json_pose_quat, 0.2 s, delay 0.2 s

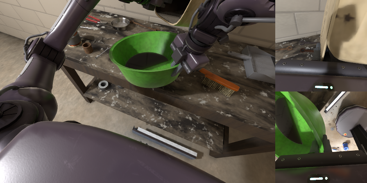R 446 32 1066, 4 24 -97, -66 -72 -20, 10. L 689 147 1192, 81 -47 -35, -49 -87 5, 3. Head 24 57. Camera 122 30 1391, 50 22 -84, 41 -91 0
{"right": {"position": [0.446, 0.032, 1.066], "rotation": [0.119, -0.927, 0.354, 0.025], "gripper": 0.010}, "left": {"position": [0.689, 0.147, 1.192], "rotation": [0.162, 0.799, -0.193, 0.546], "gripper": 0.003}, "head": [0.417, 0.992]}

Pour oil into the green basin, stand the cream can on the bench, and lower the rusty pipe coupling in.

{"right": {"position": [0.446, 0.033, 1.068], "rotation": [0.132, -0.926, 0.352, 0.021], "gripper": 0.000}, "left": {"position": [0.689, 0.147, 1.194], "rotation": [0.167, 0.796, -0.190, 0.550], "gripper": 0.000}, "head": [0.399, 1.147]}
